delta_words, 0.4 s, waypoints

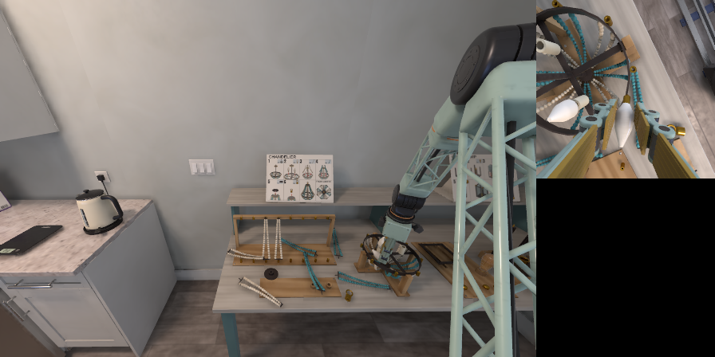R 547 688 613, 4 100 7, -57 8 -82, 31. Base. Camera 881, 0 42 91, 100 0 0

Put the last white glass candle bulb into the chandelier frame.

R right 94 up 12 near 5 tipaway 11 cw 10 tipleft 15 close 5 B500500500
